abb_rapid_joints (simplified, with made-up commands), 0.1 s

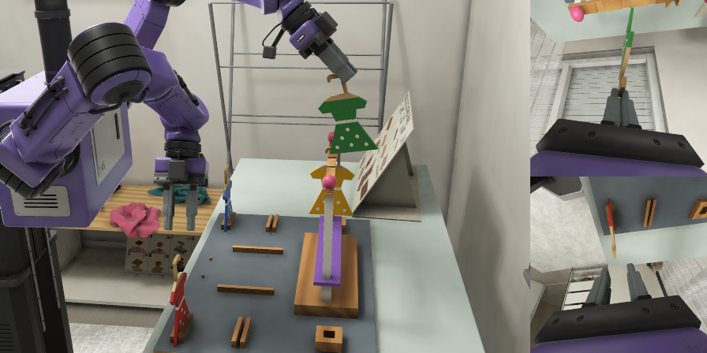R joints 137 27 59 135 84 108 -36, 301 -164 241, -1 -48 -88, 100 -1 -1, 31. L joints 152 4 46 78 -36 -57 49, 613 -11 492, 68 -15 -72, 33 94 12, 5. Torso joints 734. Base. Camera 521 -1157 740, -5 93 -37, 100 5 -1
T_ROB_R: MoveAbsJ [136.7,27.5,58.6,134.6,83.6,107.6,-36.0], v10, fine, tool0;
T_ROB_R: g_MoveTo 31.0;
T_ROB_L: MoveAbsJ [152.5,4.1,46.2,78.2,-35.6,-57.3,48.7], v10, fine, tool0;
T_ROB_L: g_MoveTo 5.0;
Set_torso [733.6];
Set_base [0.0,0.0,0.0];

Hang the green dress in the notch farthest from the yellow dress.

T_ROB_R: MoveAbsJ [134.5,28.8,54.8,137.2,80.9,105.7,-30.1], v200, fine, tool0;
T_ROB_L: MoveAbsJ [151.3,-8.4,38.5,75.1,-41.2,-46.0,64.1], v500, fine, tool0;
T_ROB_L: g_MoveTo 0.4;
Set_base [0.1,0.0,0.0];
